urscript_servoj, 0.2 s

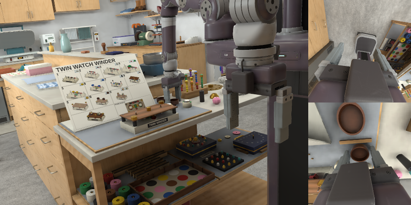R joints 101 73 -8 107 1 8 -16, -14 -569 34, 0 0 -100, -100 -8 0, 64. L joints -2 21 32 103 0 24 2, 405 175 195, 0 0 -100, 0 -100 0, 94. Torso joints 794. Base. Camera 842 469 401, -56 -79 -26, -79 60 -10
servoj([1.7664, 1.2721, -0.1450, 1.8630, 0.0145, 0.1478, -0.2873]) # right
rq_move(80) # right
servoj([-0.0365, 0.3623, 0.5667, 1.7986, 0.0016, 0.4148, 0.0350]) # left
rq_move(0) # left
set_torso([0.794])
set_base([0.000, 0.000, 0.0000])

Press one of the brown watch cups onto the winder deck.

servoj([1.7621, 1.2720, -0.1455, 1.8623, -0.0239, 0.1515, -0.2456]) # right
rq_move(178) # right
set_base([0.000, 0.000, -0.0001])
